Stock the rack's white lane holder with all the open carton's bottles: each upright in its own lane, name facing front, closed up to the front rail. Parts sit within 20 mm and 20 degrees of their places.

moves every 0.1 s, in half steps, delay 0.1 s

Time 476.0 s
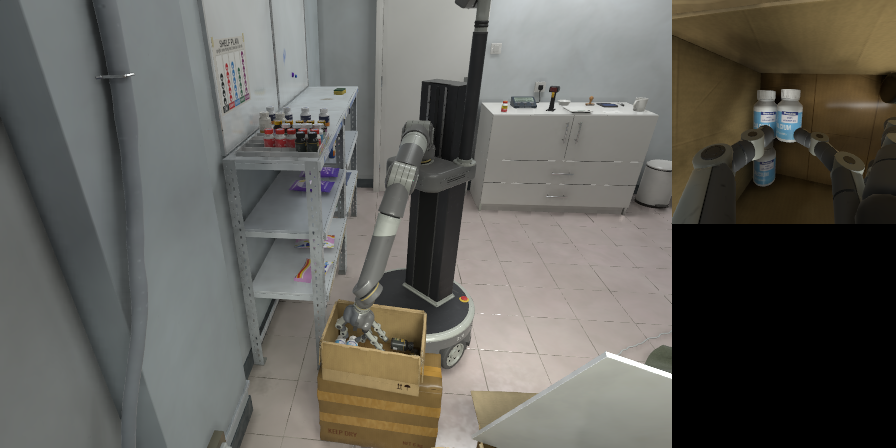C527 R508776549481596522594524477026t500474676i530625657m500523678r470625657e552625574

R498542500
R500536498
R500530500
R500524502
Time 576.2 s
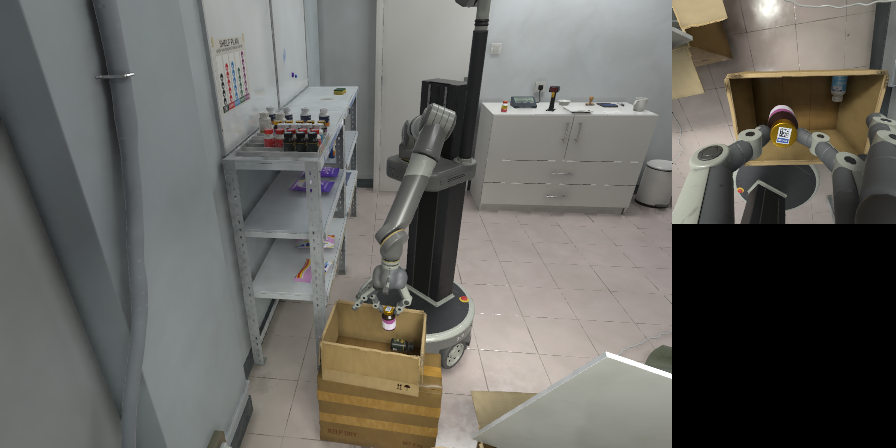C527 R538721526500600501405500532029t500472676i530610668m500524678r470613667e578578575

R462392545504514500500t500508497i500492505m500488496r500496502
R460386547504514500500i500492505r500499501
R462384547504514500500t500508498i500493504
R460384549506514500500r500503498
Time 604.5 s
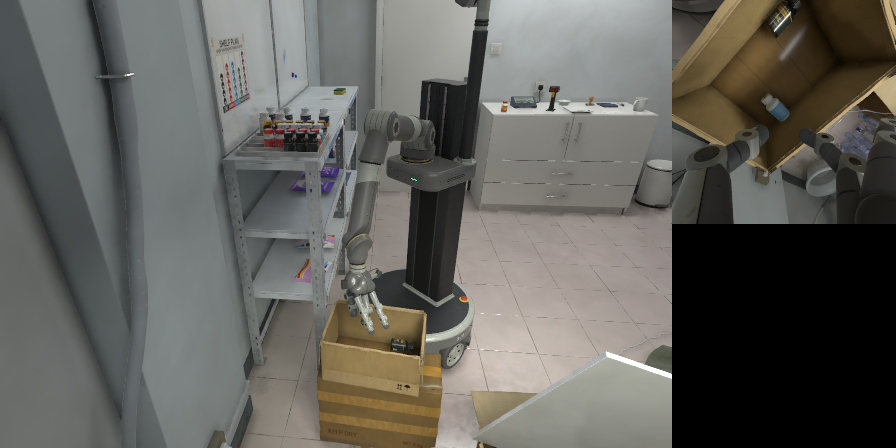C527 R513739535500599483555486418040t500467676i530622659m500530678r470624658e535582586

R490504503504446520500
R490506503506446521500
R490508503508446521500
R492516501509450519500
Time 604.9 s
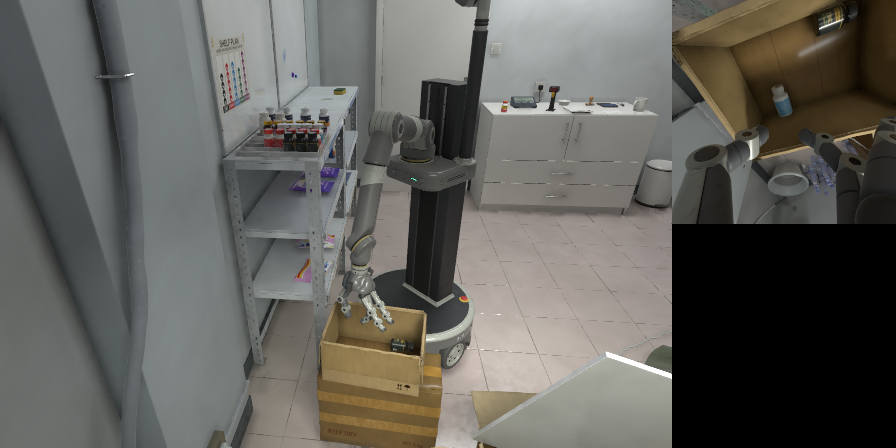C527 R511740536493598484583497444040t500467676i530622659m500530678r470624658e539583583

R494546502505466514500
R496576504503482508500
R500590502
R500590500
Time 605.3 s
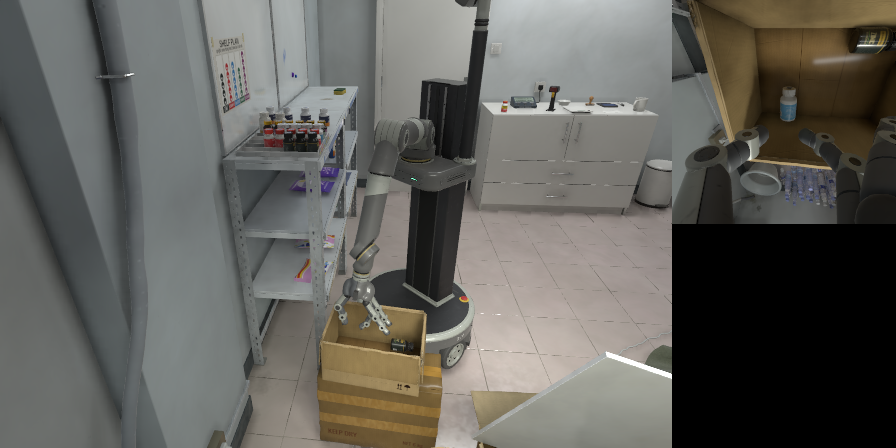C527 R509749536486598486596510474040t500467676i530622659m500530678r470624658e543592579

R500588500
R500586502
R496576504
R490558503
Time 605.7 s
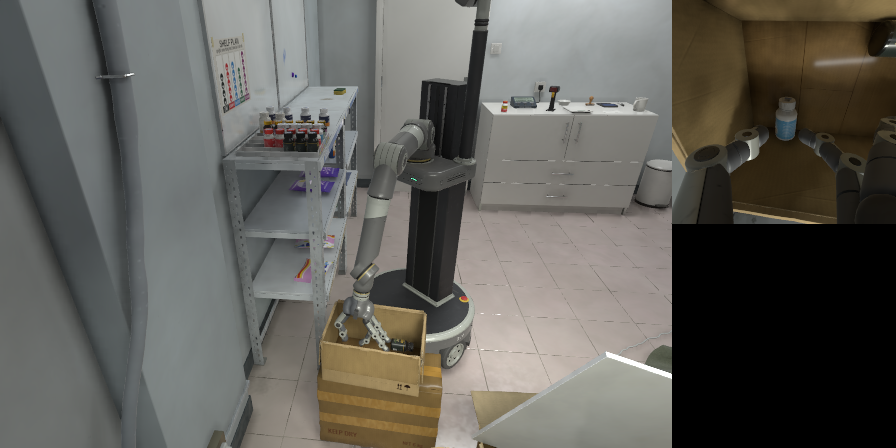C527 R509769536485598487596511474040t500467676i530622659m500530678r470624658e542610577

R492530501
R498510502
hold
hold
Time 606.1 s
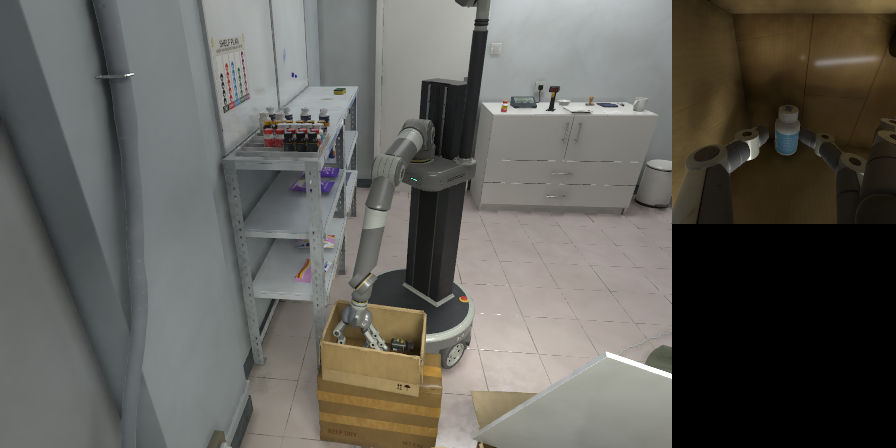C527 R508777537485598486596511474040t500467676i530622659m500530678r470624658e540619578

R500520500
R502542500
R502552500
R500546498498500500500
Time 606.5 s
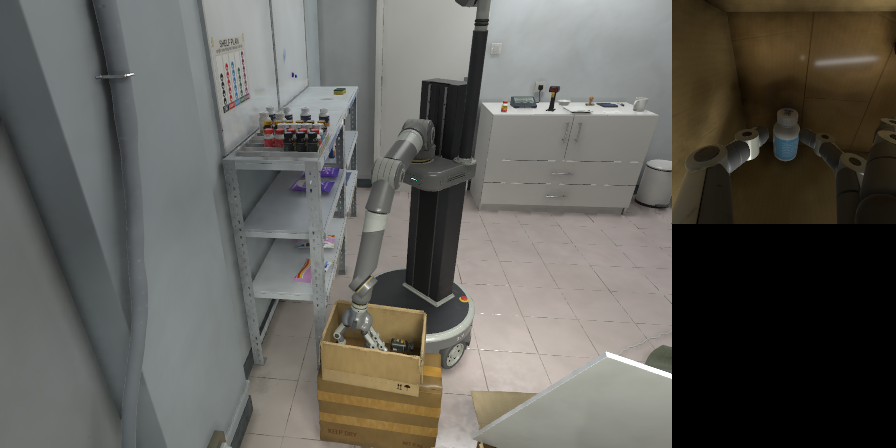C527 R508782537485598486596511474040t500467676i530622659m500530678r470624658e541623579

R502536500
R500526502
R500520500
R500518500
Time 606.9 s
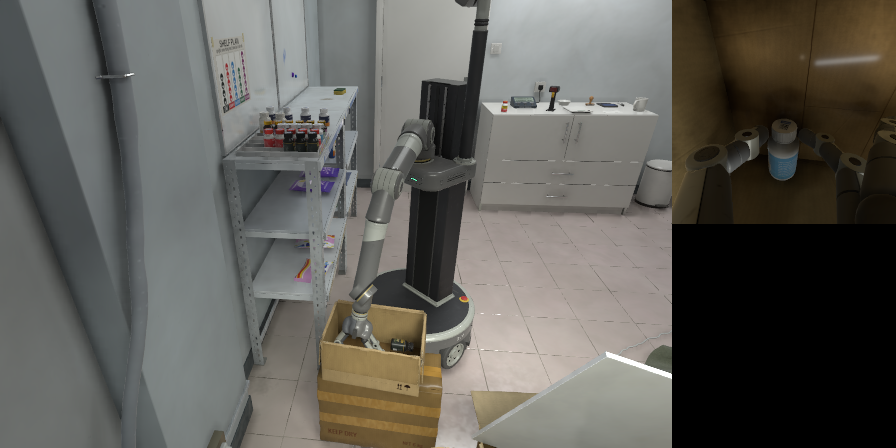C527 R508790536486598486596510474040t500467676i530622659m500530678r470624658e541632580

R500510500
hold
hold
R500500500
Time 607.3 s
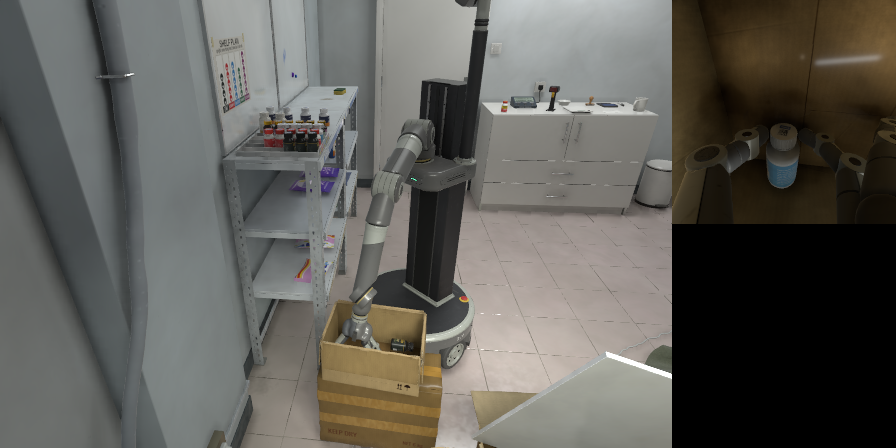C527 R508793537485598486596510474040t500467676i530622659m500530678r470624658e541635581

Rt500504500i500502498m500496500
Rt500505500m500495500
Rm500495500
Rt500505500i500503497m500495500
Rt500501500m500499500
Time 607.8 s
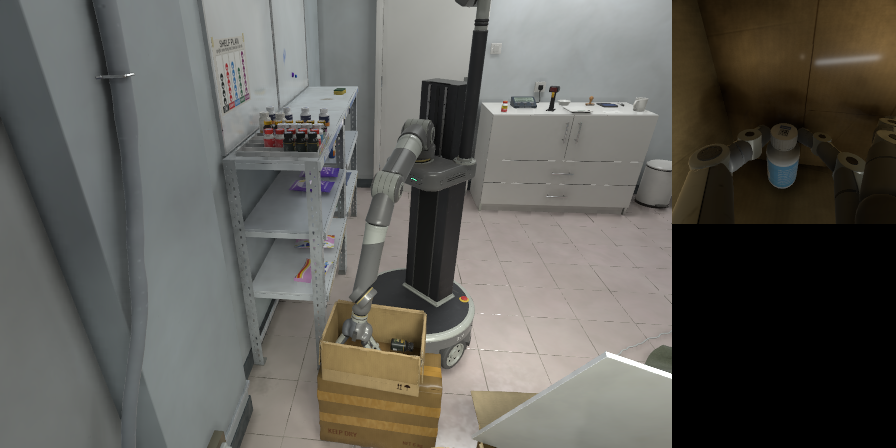C527 R508793537485598486596510474032t500471676i530621660m500526678r470624658e541635581

Rt500502499i500501499m500495498r500499501
R500496500i500499501r500497503
R502478504502500498500t500503499i500498501m500494498r500495504
R502458504508500497500t500504499i500498501m500496499r500495504e499458490
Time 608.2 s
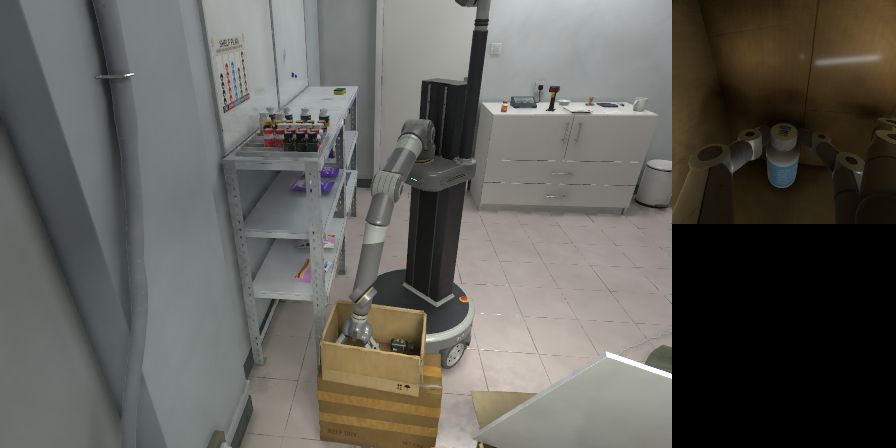C527 R508792537486598486596510474031t500471676i530619662m500525678r470622660e541635581

R498452500517500491500i500498501r500496503e499466492
R496458494525500486500i500494504r500495504e500488498
R495458490530500482500i500493505r500495504e500506502
R495452488530502482500
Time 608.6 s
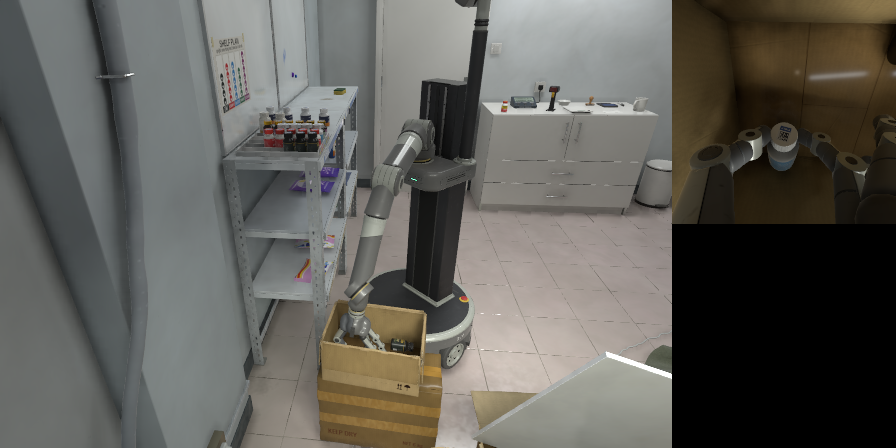C527 R508782537493600499597507475030t500472676i530615665m500525678r470616664e540628579

R494436479527502484500
R492420473525502486500
R494408475515500491500
R495402482504500496500
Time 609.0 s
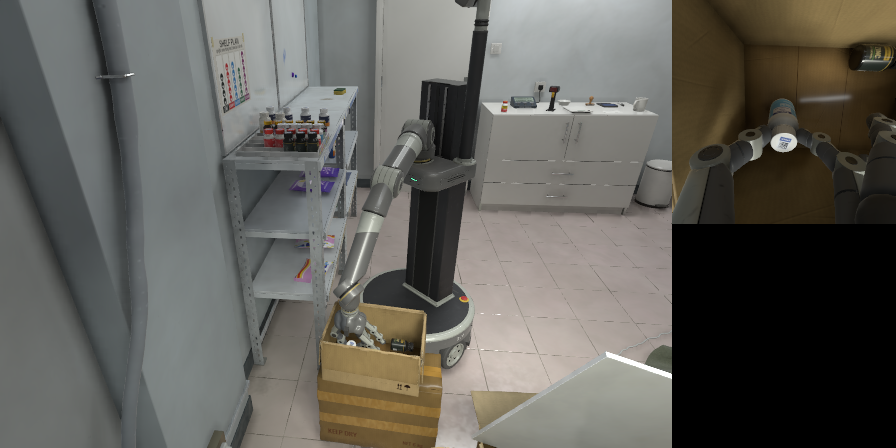C527 R507768533504598518597501475030t500472676i530611668m500525678r470613666e540630580

R497402492494500500500
R500404500486500503500
R502402502484500505500
R500400502484500505500
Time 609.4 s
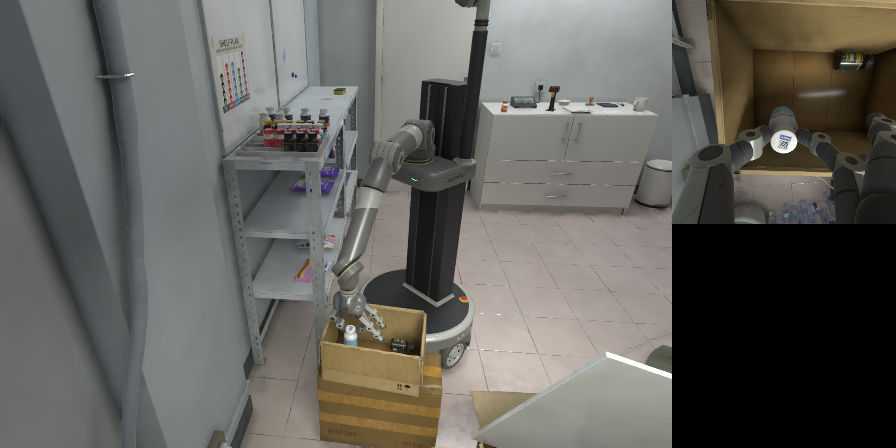C527 R506747531503599511597500475030t500472676i530611668m500525678r470613667e539607579

R500414502484500503500e502398520
R500432502488500501500
R502460502494500502500
R500484500
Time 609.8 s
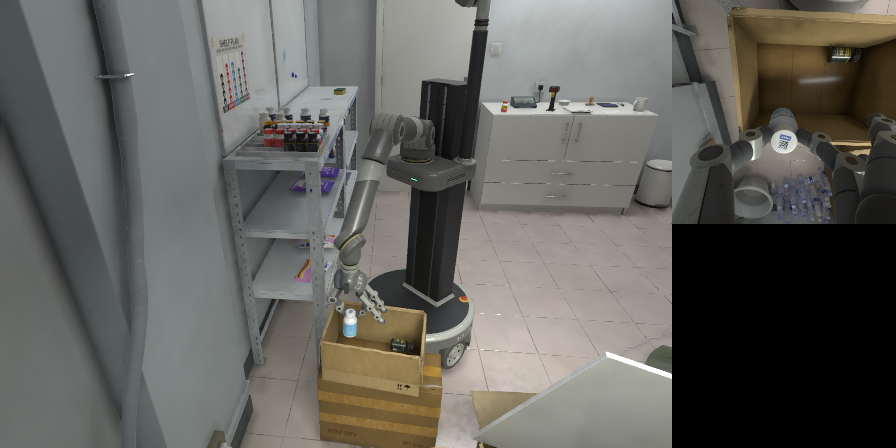C527 R507729531500600499597500475030t500472676i530611668m500525678r470613667e539584583

hold
hold
hold
hold
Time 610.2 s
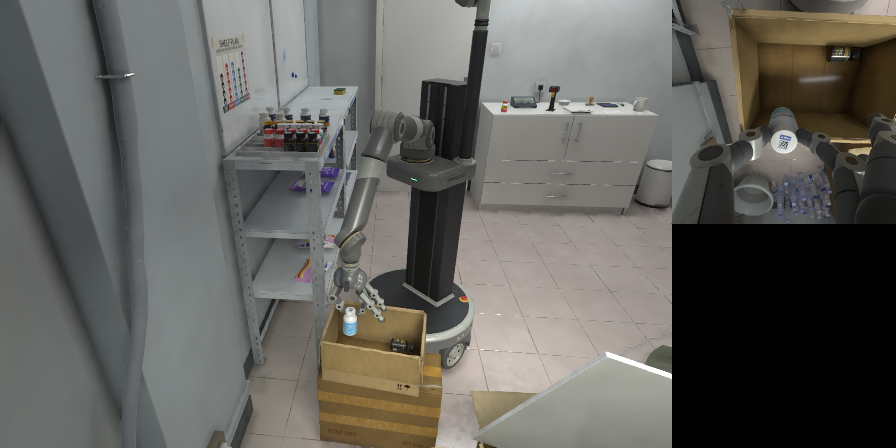C527 R507729531500600499597500475030t500472676i530611668m500525678r470613667e540582583

hold
hold
R495472510500506500500
R488442519498512500500t500506499i500498501m500491498
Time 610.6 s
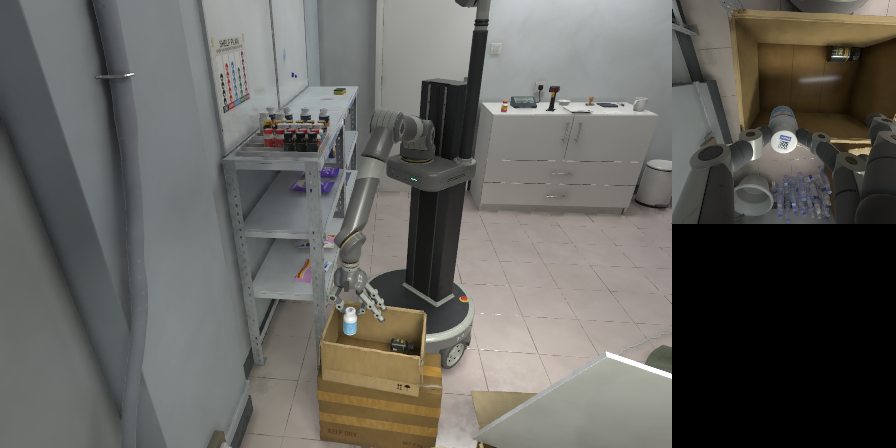C527 R507728532500600500597500474030t500472676i530611668m500525678r470613667e540582583

R482410527496518500500t500508498i500493504m500488497r500497502
R479392532498522500500i500492505r500495503
R477378536498524500500i500492505m500488496r500494504
R477374538498526498500i500492504r500493504
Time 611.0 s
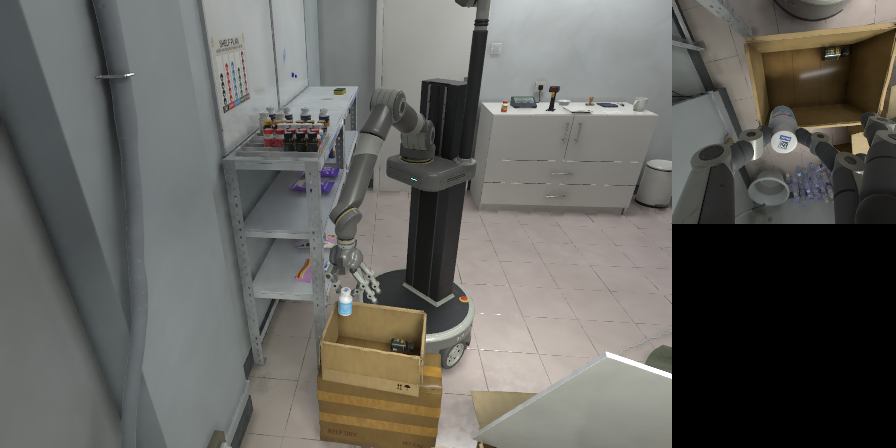C527 R503711537499600497593500463028t500473676i530605671m500524678r470611668e540566590

R477374538498526498500i500493503r500493504e526414556
R475374538498526500500i500494503r500494503e532420557
R477374538498526500500t500508498r500494503e531426561
R475374540498526498500e529434561
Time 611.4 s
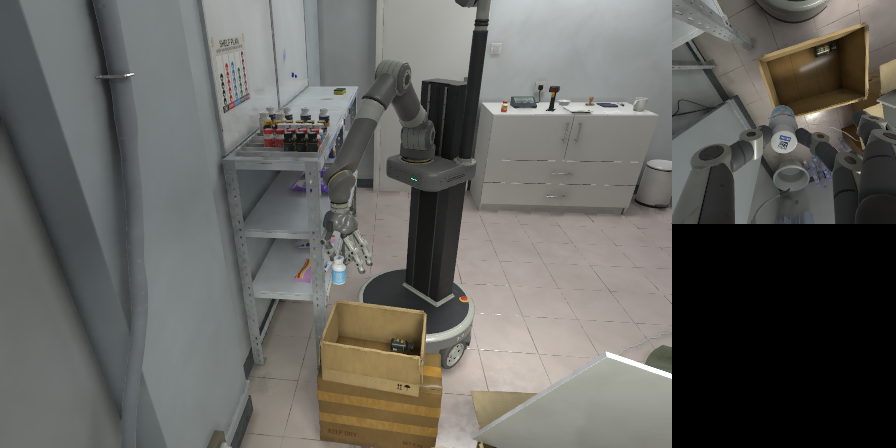C527 R497680546498600494583498444028t500473676i530596675m500524678r470602673e545546604

R475372538498526498500r500495502
R477372538498526498500
R477374538498526498500r500496502
R477374540498526496500
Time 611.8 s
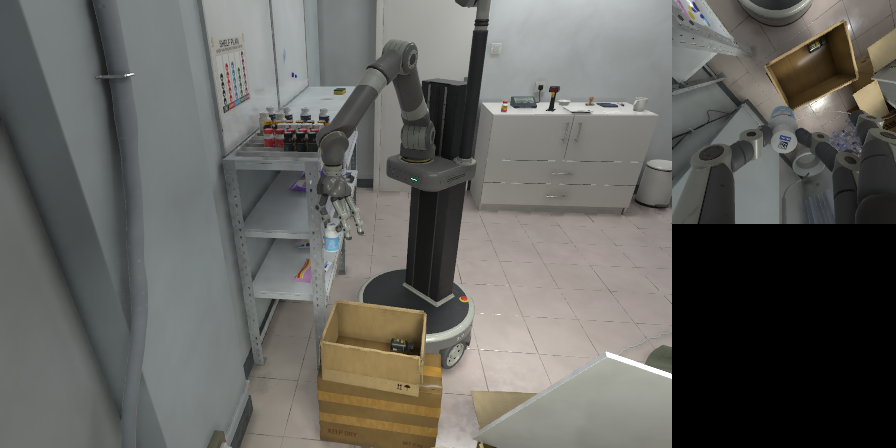C527 R492652554498600491570495429028t500473676i530595676m500524678r470597675e552532618

R477374538498526496500
R475372540498526498500
R475374542498526498500
R472376544498526498500
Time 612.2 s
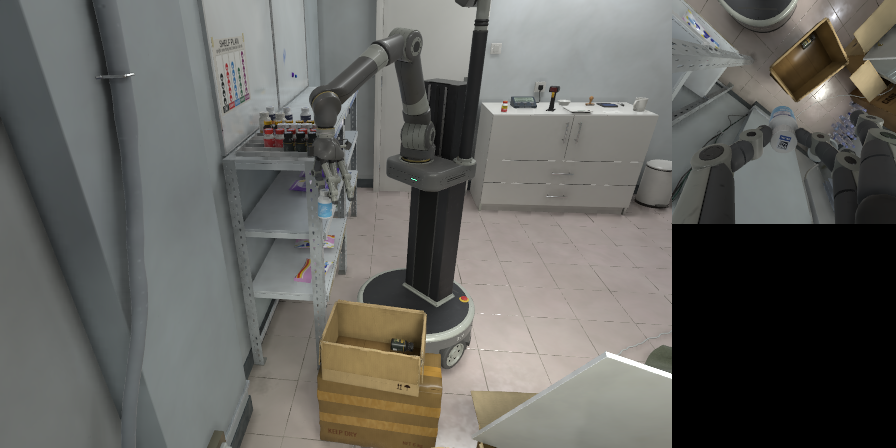C527 R487625563498599489555492417028t500473676i530595676m500524678r470595676e558524632

R468384554498526496500
R461390565496526496500
R454400579496526496500
R451408586498526496500
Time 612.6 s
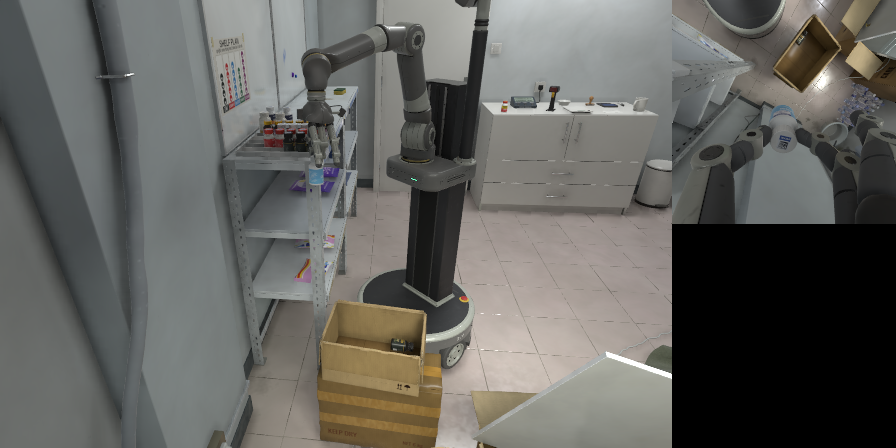C527 R480600576497599486537488408028t500473676i530595676m500524678r470595676e561520642

R449414588498526496500
R445418592496526496500
R440426600496526496500
R440438604498526496500e478506500
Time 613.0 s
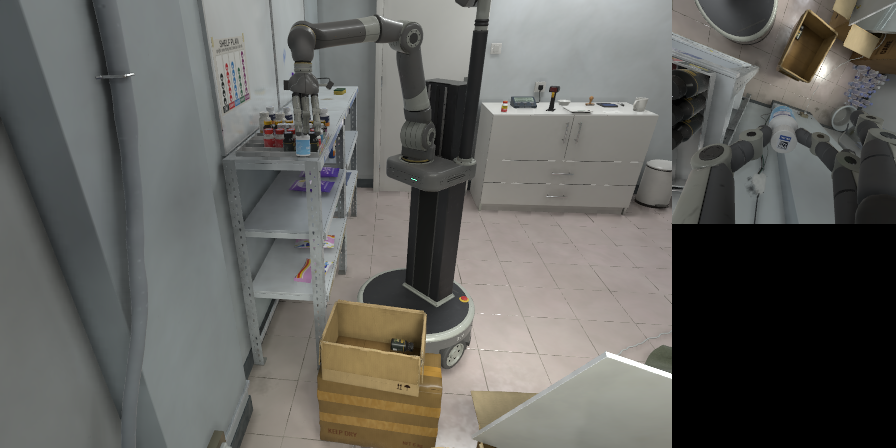C527 R469582596497599483518484403028t500473676i530595676m500524678r470595677e561518648

R438446603498526496500
R436454603496524496500
R431466611496526496500
R431480613496526496500
